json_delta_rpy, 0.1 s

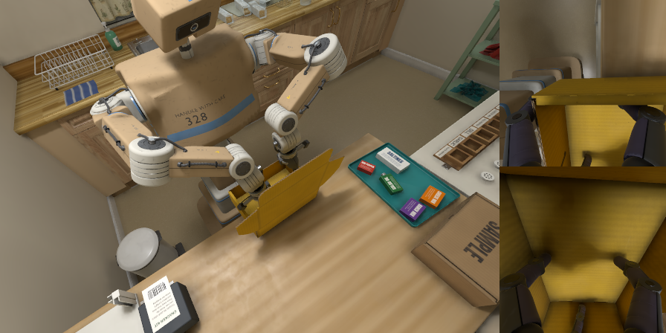R 389 11 868, -1 23 -97, -100 -1 1, 92, tips 0 -55 146, 0 54 147. L 332 157 883, -8 16 -98, 100 0 -8, 85, tips 0 51 146, 0 -51 147. Base. Camera 717 -183 1609, -55 25 -80, 54 83 -12

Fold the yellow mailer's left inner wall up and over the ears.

{"right": {"position": {"x": 0.2, "y": -0.2, "z": 1.0}, "grip": 0.71}, "left": {"position": {"x": -0.9, "y": -1.7, "z": 13.9}, "rotation": {"roll": -0.7, "pitch": -0.8, "yaw": 0.0}, "grip": 0.71, "thumb": {"thumb_x": 0.0, "thumb_y": 2.2, "thumb_z": 0.0}, "index": {"index_x": 0.0, "index_y": -2.3, "index_z": 0.0}}}
